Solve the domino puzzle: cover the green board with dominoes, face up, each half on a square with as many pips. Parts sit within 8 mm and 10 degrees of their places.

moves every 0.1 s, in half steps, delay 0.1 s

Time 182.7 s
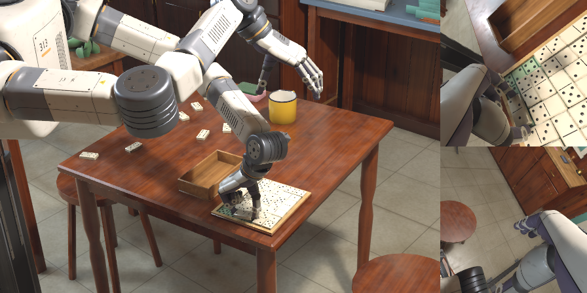C529 R528652580500600500599500486096t515488623i521606624m504606625r487607622l472604602e463623512 L502739595511599492582486444031t516485624i515424625m507455563r490457556l478458550e474660644

Lt500505500i500496500
hold
Lt500501500
Li500496500
L500500500
L504500498i500496500
L507498495
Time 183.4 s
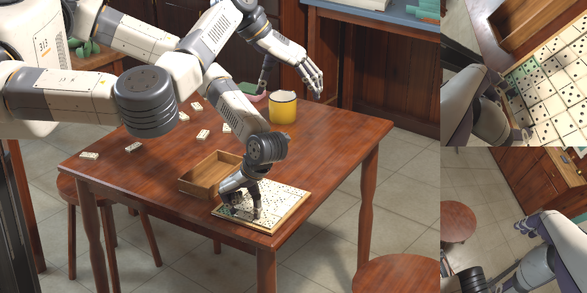C529 R528652580500600500599500486096t515488623i521606624m504606625r487607622l472604602e463623512 L503739595511599492582487444037t516489624i515420625m507455563r490457556l478458550e474660643

L511498493
L508500493i500499500m500501502r500501501l500501501
L505500496i500501500m500501505r500501502
L500500500t499501500i500499500m500500506r500502506l501502505
L496498502m500500506r500501504l501501504
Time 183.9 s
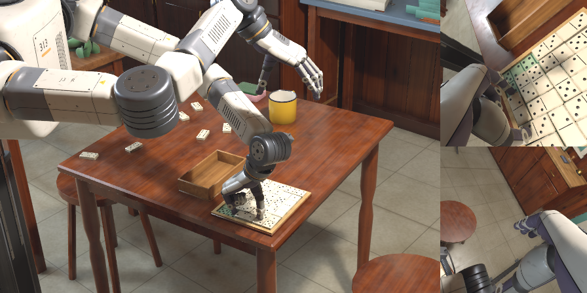C529 R528652580500600500599500486096t515488623i521606624m504606625r487607622l472604602e463623512 L504738593511599492582487444037t516489624i515418625m507456566r490458557l478459551e474660641

L495492504i500499500m500500506r500503504l501501506
L496480502r500501505
L492472507502500501500m499501503l500501504
L479468516502496501500r500499503l500500502
L461472533502494501500m500500501l500500501
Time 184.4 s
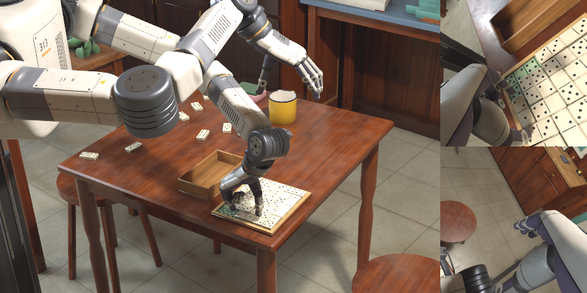C529 R528652580500600500599500486096t515488623i521606624m504606625r487607622l472604602e463623512 L503735594511599492582487444038t515490624i515417625m506456573r490460564l479461558e475659644

L439474551502492504500r500500501
L420480565502494504500e492502599
L408482572502494504500e485498607
L401488577502492505500e478500607
L401496577502492505500
